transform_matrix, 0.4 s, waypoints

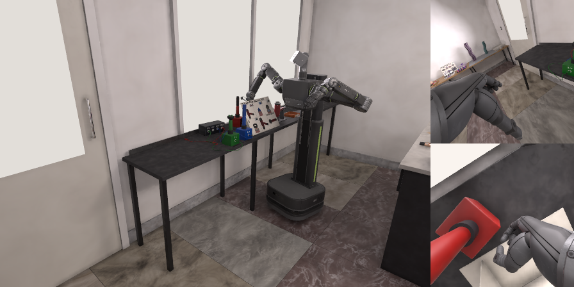R 256 -461 104, 72 39 -57, -49 -29 -82, 2, tips 15 28 90, 15 50 92, 5 37 63, -8 33 56, -18 33 50. L 379 350 351, 17 -30 -94, -98 -12 -14, 81, tips 13 10 103, 18 -89 104, 3 -90 105, -11 -90 102, -24 -88 86. Base. Camera 1854 1513 743, -50 -79 -34, -84 54 -1
right matrix: 0.485 -0.494 0.722 0.256 -0.874 -0.290 0.389 -0.461 0.017 -0.820 -0.572 0.104; gripper: 0.002; thumb: 0.015 0.028 0.090; index: 0.015 0.050 0.092; middle: 0.005 0.037 0.063; ring: -0.008 0.033 0.056; little: -0.018 0.033 0.050
left matrix: 0.067 -0.983 0.170 0.379 -0.945 -0.118 -0.305 0.350 0.320 -0.140 -0.937 0.351; gripper: 0.081; thumb: 0.013 0.010 0.103; index: 0.018 -0.089 0.104; middle: 0.003 -0.090 0.105; ring: -0.011 -0.090 0.102; little: -0.024 -0.088 0.086
base: 0.000 0.000 0.000

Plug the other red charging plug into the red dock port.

right matrix: 0.480 -0.492 0.726 0.260 -0.877 -0.292 0.382 -0.463 0.024 -0.820 -0.572 0.062; gripper: 0.003; thumb: 0.015 0.028 0.091; little: -0.018 0.033 0.049
